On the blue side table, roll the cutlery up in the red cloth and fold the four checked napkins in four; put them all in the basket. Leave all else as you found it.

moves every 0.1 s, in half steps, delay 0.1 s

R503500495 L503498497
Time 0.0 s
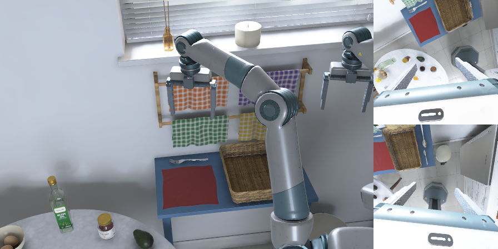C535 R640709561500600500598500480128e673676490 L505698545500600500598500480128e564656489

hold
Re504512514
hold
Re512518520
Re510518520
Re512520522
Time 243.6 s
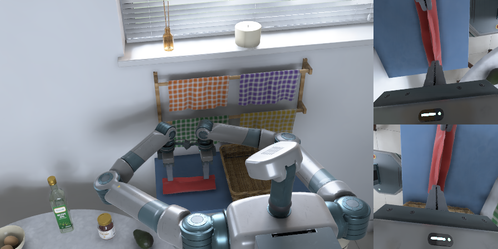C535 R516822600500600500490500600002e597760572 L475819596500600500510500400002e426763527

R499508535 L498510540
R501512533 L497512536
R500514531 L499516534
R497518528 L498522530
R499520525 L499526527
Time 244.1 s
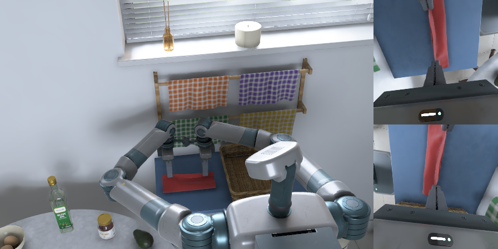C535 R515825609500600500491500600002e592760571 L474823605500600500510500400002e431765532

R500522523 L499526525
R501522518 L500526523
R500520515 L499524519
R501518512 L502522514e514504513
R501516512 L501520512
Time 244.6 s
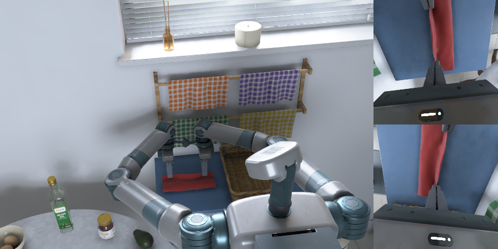C535 R514830613500600500491500600002e588762569 L474829610500600500510500400002e434767535

R503516510 L501518510
R502514508 L500518508
R501512504 L502514506
R501506502 L501510504
hold
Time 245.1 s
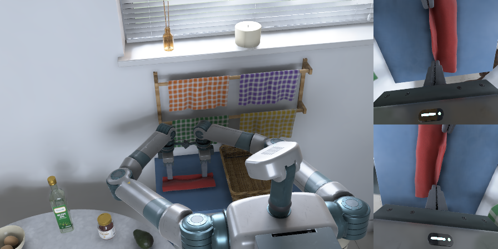C535 R514833615500600500491500600002e586764568 L473833612500600500510500400002e435768536

hold
hold
hold
hold
R502498499502500501500 L502498499504498501500
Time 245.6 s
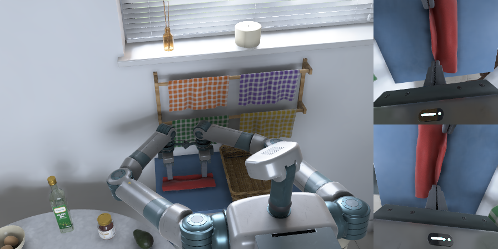C535 R514833615500600501491499600002e586764568 L473833613500600500510500400002e435768536

R502498501507500502500 L503498503506498500500
R502500506511498501500e509494504 L502498508511500501500
R502500508515498502506 L501498510515500502510
R501498510515498502500 L501500512515500502507
R501498512515500502512 L499498511515500502516
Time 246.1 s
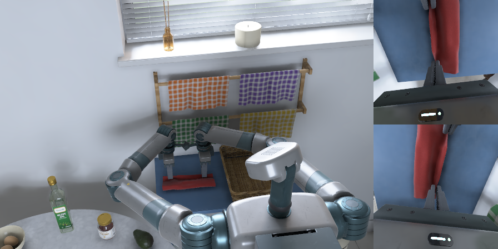C535 R514834617499600508490492599006e590763570 L473833614499600508510508401011e433769534

R501498510513500501500 L503498512513500501500
R501500512511500501503 L501500512513500501512
R499500513511500501500 L502500514511500501500
R500500516509500502503 L500500515511500501503
R500502516509500502500 L498500517509500502500
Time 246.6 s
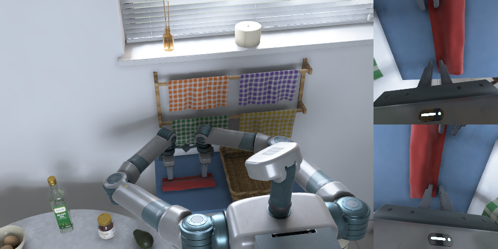C535 R513834620498599517490483598024e591763570 L473834617498599516510517402024e432770532

R502502516509500502503 L500500516509500502504
R501500512509500502500 L499500513509500502500
R502494508508500500506 L502494508508500500506
R502474501 L502476499
R503454495502500501507 L501454496502500499506
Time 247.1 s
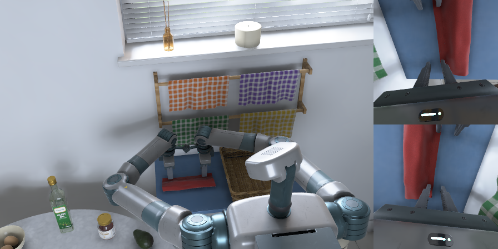C535 R513834622498598522490478597033e592763571 L473834620498598522510522403034e431770532

R502440491 L501440489
R503440487499500502509 L505438486499500502509
R501452475492500510500 L507452473492500510500
R500466461482498519509 L510466462484498519510
R498480447476498527500 L516478446476498527500
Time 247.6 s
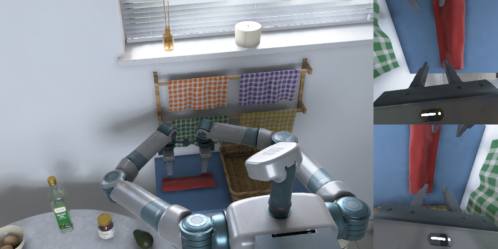C535 R513824620495598520491479597058e594758572 L473824617495598520509521403059e431766532

R498486438475496530506 L521484438473496530506e537476538
R495492437476496527500 L519490439475498530500e540478539
R495496443478496527500 L516498446478496527500e537472536
R496510454482498524500 L513510457482496524500e536474534
R497522466485498521500 L511522466485496521500e533472530
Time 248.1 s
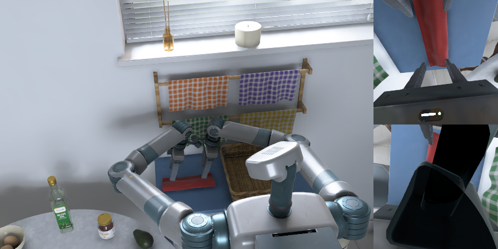C535 R512822608475597504491494599064e607764574 L476822606475597504509506401065e437761538

R498528478490498515500 L511526478490498515500e527480524
R498524484493498512500 L507524486493500512500e524486520
R500514492 L504514493
hold
R501500498
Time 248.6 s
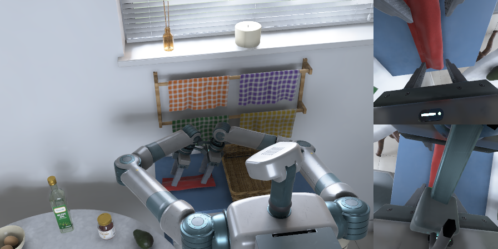C535 R511827605466594497490499600064e613772574 L478827602466594497510500400065e442757543

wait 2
R503504497 L501504498
R503512497 L503512497
R503522497498500501500 L503522495
R502528499 L503528495
R502532499 L503532495
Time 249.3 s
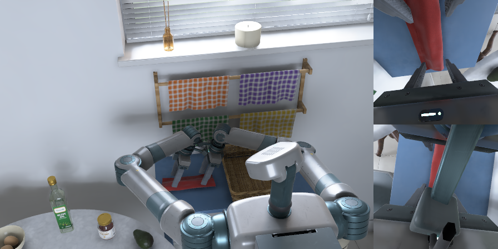C535 R512829604466594497490500600064e613774573 L478829602466594497510500400065e442758543

R502532499 L503534495498498501500
R501528498 L503528495
R501520498 L501518498
L501508498
hold
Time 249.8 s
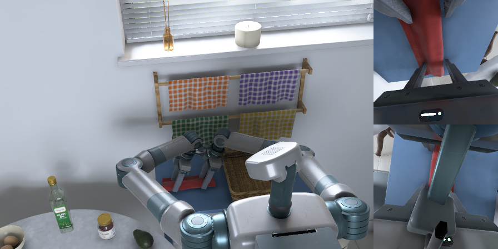C535 R511836604465594496490500600064e613777572 L478835602466594496510499401065e443761543

R504500499499500498500
hold
hold
hold
hold
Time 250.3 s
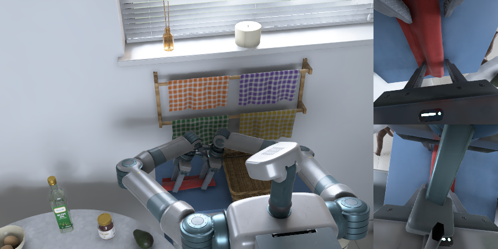C535 R511836605466594496490501600064e612777572 L478836601466594496510500401065e443762543

hold
R501498498
hold
hold
hold
hold
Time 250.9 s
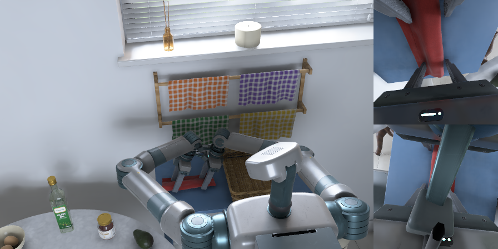C535 R511836604466594496490501600064e612777572 L478836601466594496510500401065e443762543

hold
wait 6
R501500498502500501493 L502500499502502499493
hold
R504502499502500499493 L503502497502502499493
R503500497500500500500
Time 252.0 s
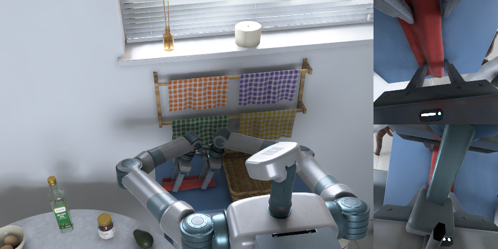C535 R511836605466594497490499600051e613777572 L478836602466594497510500400051e442762543

R503500497500500500493 L501498498500500500493
hold
hold
hold
R501500498498500501493 L501498498500500500493
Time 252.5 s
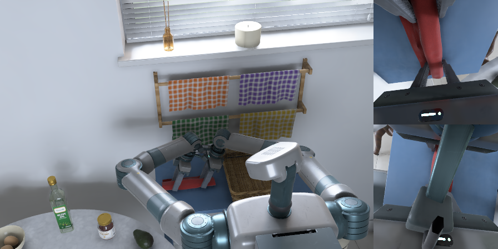C535 R512836605466594498490499600044e613777572 L478836602466594497509500400044e442762543

hold
R501502498498500501493 L501500498500500500497
L502498499
R501504498499500498493 L502498499500500500493
hold
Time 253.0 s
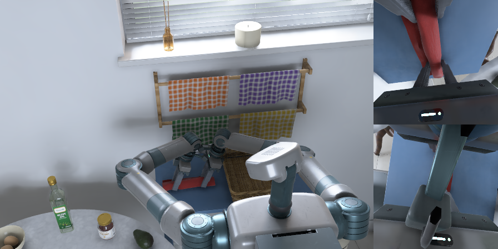C535 R512835605465594497490500599038e613777572 L478836601466594497509500400035e442762543

R501504498499500498493 L501500498500500500493
hold
R502504499500500500494
L502498499500500500497
hold
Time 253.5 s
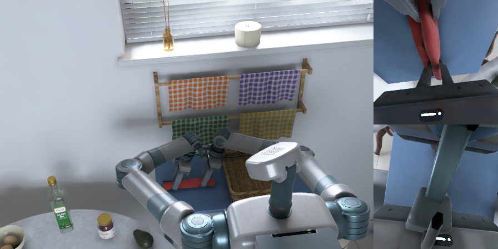C535 R511836604466594497490500599022e612777572 L478836601466594497510500400021e442762543

L502498499
hold
hold
R501498498
hold
hold
